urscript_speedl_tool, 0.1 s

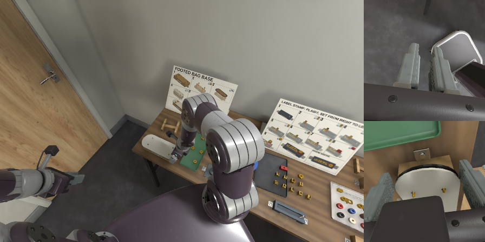R -32 831 402, -26 96 13, -46 0 -89, 94. L -377 586 190, 13 92 38, 94 1 -34, 18. Base. Head -23 53. Camera 880, 0 80 60, 100 0 0

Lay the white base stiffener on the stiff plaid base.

speedl(in_tool([0.022, 0.001, -0.040, 0.00, 0.00, 0.00]), a=5) # right
rq_move(0) # right
speedl(in_tool([0.000, -0.004, 0.002, 0.00, 0.00, 0.00]), a=5) # left
rq_move(206) # left
set_base([0.000, 0.000, 0.00])
set_head([0.00, 0.00])
